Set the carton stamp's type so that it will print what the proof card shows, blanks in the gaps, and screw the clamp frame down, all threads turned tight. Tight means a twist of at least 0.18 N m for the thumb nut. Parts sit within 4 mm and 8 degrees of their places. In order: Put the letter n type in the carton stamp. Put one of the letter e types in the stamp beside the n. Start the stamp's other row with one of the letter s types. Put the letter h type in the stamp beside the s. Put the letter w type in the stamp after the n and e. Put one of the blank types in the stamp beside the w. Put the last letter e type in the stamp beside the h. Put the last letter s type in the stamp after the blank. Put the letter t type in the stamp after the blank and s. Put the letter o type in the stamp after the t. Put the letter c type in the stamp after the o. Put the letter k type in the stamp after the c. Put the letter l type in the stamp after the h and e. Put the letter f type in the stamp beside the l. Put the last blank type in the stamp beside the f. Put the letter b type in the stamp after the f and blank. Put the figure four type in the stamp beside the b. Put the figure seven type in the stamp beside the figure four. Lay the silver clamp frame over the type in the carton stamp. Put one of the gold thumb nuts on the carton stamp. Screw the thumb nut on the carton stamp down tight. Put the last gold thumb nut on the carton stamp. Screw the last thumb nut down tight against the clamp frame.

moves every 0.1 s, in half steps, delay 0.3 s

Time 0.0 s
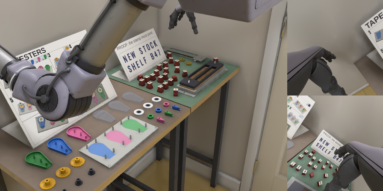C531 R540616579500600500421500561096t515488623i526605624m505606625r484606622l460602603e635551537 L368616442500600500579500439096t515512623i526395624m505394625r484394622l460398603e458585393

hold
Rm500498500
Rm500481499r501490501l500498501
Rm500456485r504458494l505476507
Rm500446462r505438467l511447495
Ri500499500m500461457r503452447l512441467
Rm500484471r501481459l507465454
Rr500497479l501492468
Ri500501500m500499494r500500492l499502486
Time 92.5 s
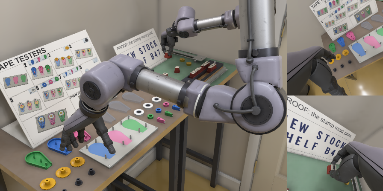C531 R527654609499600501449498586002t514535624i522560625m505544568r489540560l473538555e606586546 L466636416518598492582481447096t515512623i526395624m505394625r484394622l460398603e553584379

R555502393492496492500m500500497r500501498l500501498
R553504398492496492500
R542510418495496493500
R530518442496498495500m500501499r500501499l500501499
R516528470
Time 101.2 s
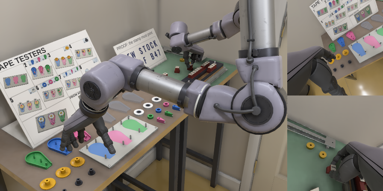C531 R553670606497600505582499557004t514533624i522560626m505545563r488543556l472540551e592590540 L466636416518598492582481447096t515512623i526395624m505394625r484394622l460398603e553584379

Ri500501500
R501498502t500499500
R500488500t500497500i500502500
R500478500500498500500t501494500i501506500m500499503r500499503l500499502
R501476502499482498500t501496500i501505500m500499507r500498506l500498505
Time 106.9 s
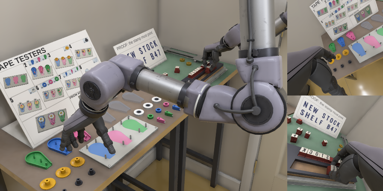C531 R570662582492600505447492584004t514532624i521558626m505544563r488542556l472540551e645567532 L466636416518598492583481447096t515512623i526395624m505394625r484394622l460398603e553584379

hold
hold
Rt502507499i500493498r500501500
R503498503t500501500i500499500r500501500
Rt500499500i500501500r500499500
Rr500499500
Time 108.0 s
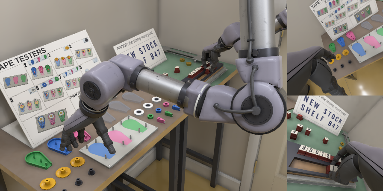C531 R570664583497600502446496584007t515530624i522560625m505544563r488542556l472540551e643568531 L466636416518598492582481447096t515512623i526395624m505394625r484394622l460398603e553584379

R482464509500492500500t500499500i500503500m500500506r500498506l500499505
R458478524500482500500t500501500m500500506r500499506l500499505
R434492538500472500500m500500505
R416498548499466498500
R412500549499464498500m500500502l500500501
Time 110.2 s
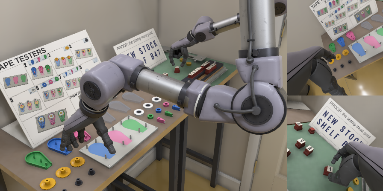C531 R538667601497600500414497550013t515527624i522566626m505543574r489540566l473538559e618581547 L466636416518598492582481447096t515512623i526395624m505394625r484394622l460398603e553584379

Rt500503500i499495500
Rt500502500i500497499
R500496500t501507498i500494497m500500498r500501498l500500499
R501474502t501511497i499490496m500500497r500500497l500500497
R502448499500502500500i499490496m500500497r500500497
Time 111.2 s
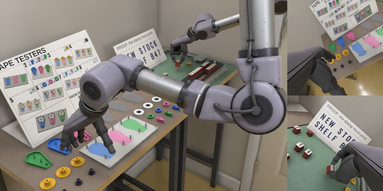C531 R538660600497600501416497553004t514532624i521558625m505543571r489540562l473538556e623578548 L466636416518598492582481447096t515512623i526395624m505394625r484394622l460398603e553584379

R592504423505536513500m500500497r500501497l500501498
R578512437505530511500
R554520454503522507500m500500497l500501498
R529530475502512504500m500501498r500502499
R511534491498504501500
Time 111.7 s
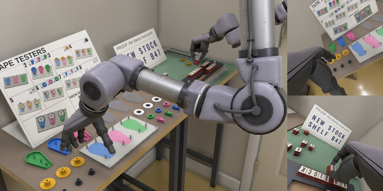C531 R560653583490599508436487576003t514533624i521558625m505544566r488540558l473538553e644567534 L466636416518598492582481447096t515512623i526395624m505394625r484394622l460398603e553584379

R500522500m500501499l500501499
R500508500
hold
hold
R501500502
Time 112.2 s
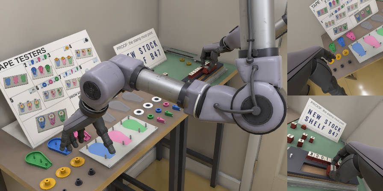C531 R567660577487599510445484582004t514533624i521558625m505545563r488543556l472539551e646566528 L466636416518598492583481447096t515512623i526395624m505394625r484394622l460398603e553584379

R502502506500502500500
R505504507499504498500
R504504505
R503506501
R499508503495502493500
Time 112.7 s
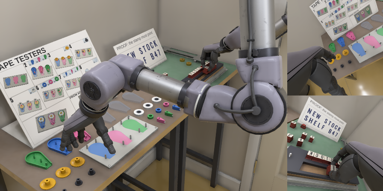C531 R568660578487599510446485583004t514533624i521558625m505545563r488543556l472540551e646566529 L466636416518598492582481447096t515512623i526395624m505394625r484394622l460398603e553584379

R495508504490500487500
R496508506490500487500
R496508506491500489500
R499508503494500492500
R499508503
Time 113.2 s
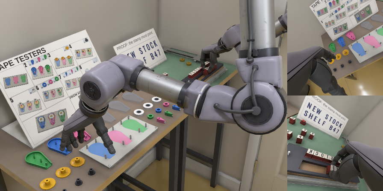C531 R568662578494600505446493584004t514532624i521558625m505545563r488543556l472540551e644568527 L466636416518598492583481447096t515512623i526395624m505394625r484394622l460398603e553584379

R501506502
hold
hold
Rt501506498i499495498
R502500504t500501500i500499500
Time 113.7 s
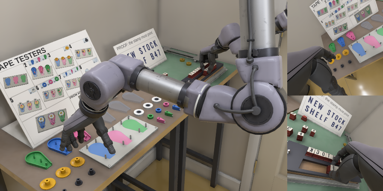C531 R567664579498600501446498584004t515532624i521558625m505545563r488543556l472540551e641571527 L466636416518598492583481447096t515512623i526395624m505394625r484394622l460398603e553584379

Rt500499500i500501500
hold
R503500501t500500499i500501500
R500496500t500499500i500501500
R500484500t500496500i500505500
R498470501t500496500i500506500m500499505r500498504l500499504
R489462500499494498500m500499506r500499505l501498505
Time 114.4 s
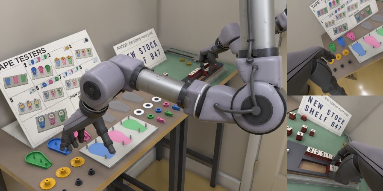C531 R568664579499600501446498584008t515530624i522560625m505545563r488543556l472540551e641571527 L466636416518598492583481447096t515512623i526395624m505394625r484394622l460398603e553584379

R472462501501484497500m500500506r500499505l501498506
R437476504504466498500m500500506r500499505l500499504
R405494507504448498500m500500505r500499505l500500503
R386498506506438498500l500500502
R384498507506436500500m500500502
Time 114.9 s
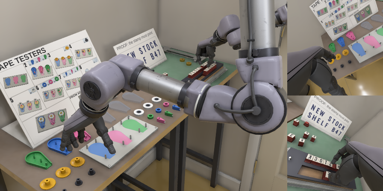C531 R563656579500600502438498579014t514526624i522566625m505544569r488541561l473538557e644568529 L466636416518598492582481447096t515512623i526395624m505394625r484394622l460398603e553584379

R381500506506434500500
R381500506506432500500
R381498506507432501500
R384498507507434501500
R382500508505434502500
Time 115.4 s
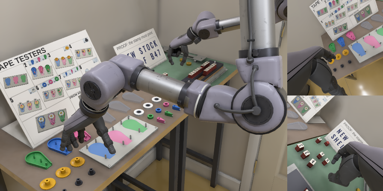C531 R531656581498600507405496530014t514526624i522566625m505544574r489540566l473538559e626580535 L466636416518598492583481447096t515512623i526395624m505394625r484394622l460398603e553584379

R388506507503436503500
R412526506503448503500
R441546503503466501500
R470548500500482500500
R489538500500492500500
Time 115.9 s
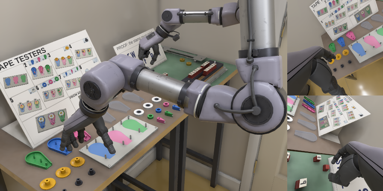C531 R499656583490599509405493469014t514526624i522566625m505544574r489540566l473538559e595588547 L466636416517598492583481447096t515512623i526395624m505394625r484394622l460398603e553584379

R501520502
R502508499
hold
hold
R502518499t501501500i500499500
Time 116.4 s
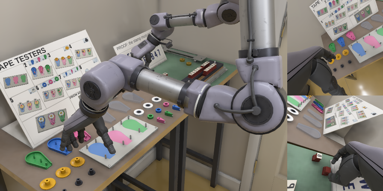C531 R493666583489599508410493457014t514526624i522566625m505544574r489540566l473538559e579587549 L466636416518598492583481447096t515512623i526395624m505394625r484394622l460398603e553584379

R503534497t501504500i500496500
R503526497
Rt500503500i500495500
Rt500503500i500495500
Rt500503500i500495500
Rt500503500
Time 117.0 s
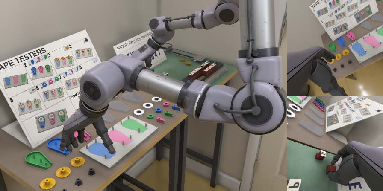C531 R494671583489599508410493458010t515529624i522563625m505544574r489540566l473538559e577587549 L466636416518598492583481447096t515512623i526395624m505394625r484394622l460398603e553584379

R500496500i500496498
R500476500t500507498i499493497m500500497r500500498l500500498
R502452499500502500500t501511497i499490496r500500497
R515434500498510501500m500500497r500500497l500500497
R533428497499520503500t502511497i499489497m500500497r500500497
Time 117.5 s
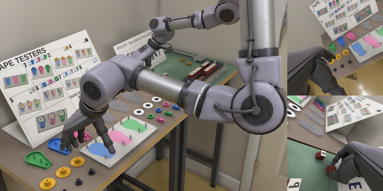C531 R494670583489599508410493458006t515531624i521559626m505544574r489540566l473538559e577588548 L466636416518598492583481447096t515512623i526395624m505394625r484394622l460398603e553584379

R566452492499536503500m500500497r500500497l500500498
R592482488497552503500m500500497r500500497l500500498
R609498485496562506500
R615500485499564507500i499490496m500500497r500501497l500501498
R613500486499564507500
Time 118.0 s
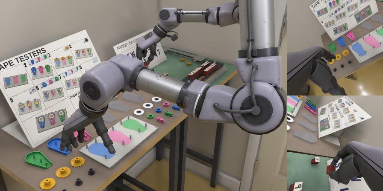C531 R501655582489599510404492473004t514532624i521558626m505544569r489541561l473538556e596588546 L466636416518598493582481447096t515512623i526395624m505394625r484394622l460398603e553584379

R607502486500562506500t503510497m500500497r500501498l500501498
R600502485502558506500
R591502484502552506500m500501498r500501499l500501498
R583504485502548506500
R587504486502550506500
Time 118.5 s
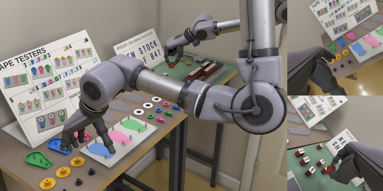C531 R531654579491599513406487531004t514532624i521558625m505544565r488542557l473539553e626581530 L466636416518598493582481447096t515512623i526395624m505394625r484394622l460398603e553584378

R591504484502552506500
R581510486502546506500
R561520490503536503500
R535528496503520501500
R513532499500506500500
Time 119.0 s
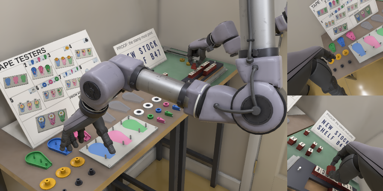C531 R556654575494598519432482571004t515532624i521558625m505545563r488543556l472540551e640572521 L466636416518598492582481447096t515512623i526395624m505394625r484394622l460398603e553584379

R503524501
hold
hold
hold
hold
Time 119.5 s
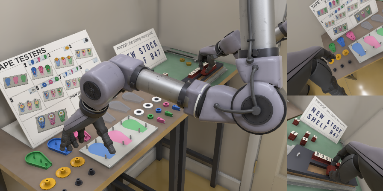C531 R564661574495598521445480581004t515532624i521558625m505545563r488543556l472540551e641572518 L466636416518598492583481447096t515512623i526395624m505394625r484394622l460398603e553584379

R501502502498500501500
R502502506
R502504506499500503500
R503508501
R501508502496500495500
R495506504490500487500
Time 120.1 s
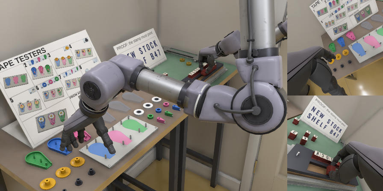C531 R564661574495598520445480581004t515532624i521558625m505545563r488543556l472540551e641571519 L466636416518598492583481447096t515512623i526395624m505394625r484394622l460398603e553584379

R494508507489500485500
R496510506491500489500
R499508503494500492500
R499504503
R501502502499500498500
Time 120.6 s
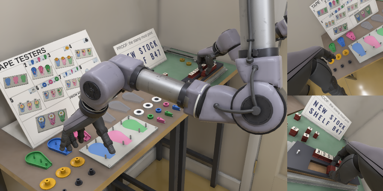C531 R564663575502599514444490582005t515532624i521558625m505545563r488543556l472540551e639573519 L466636416518598492583481447096t515512623i526395624m505394625r484394622l460398603e553584379

hold
hold
Rt501507498i499494498
Rt500501500i500499500
R503500503t500499500i500501500
hold
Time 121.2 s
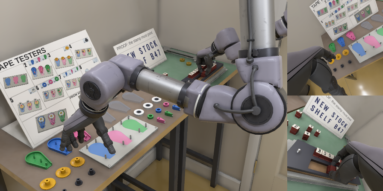C531 R564664575505599511444493582005t515532624i521558625m505545563r488543556l472540551e637575519 L466636416518598492583481447096t515512623i526395624m505394625r484394622l460398603e553584379

Rt500499500i500501500
R501498502i500501500
R500486500t499496500i500504500
R498470501t500495500i501507500m500499504r500499504l500499503
R491460499t500496500m500500506r500498506l500499504
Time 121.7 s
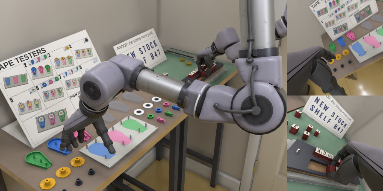C531 R564664575505599512444493583008t515530624i522560626m505545563r488543556l472540551e637574519 L466636416518598492583481447096t515512623i526395624m505394625r484394622l460398603e553584379

R476460499498500501500t500499500m500500506r500498507l500499505
R444474495t500501500m500500506r500499505l500499505
R411490494497500503500m500499505r500500504l500499504
R391498493495500504500r500500502
R387500493494500502500l500500501
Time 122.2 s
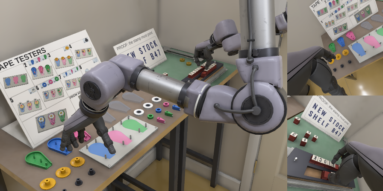C531 R561656575505599511444494583016t515525624i522567626m505544570r489540563l473538556e639573519 L466636416518598492582481447096t515512623i526395624m505394625r484394622l460398603e553584379

R388500492494500502500m500500501
R387500493495500504500
R385500493495500504500
R385500493495500504500
R387502493495500504500
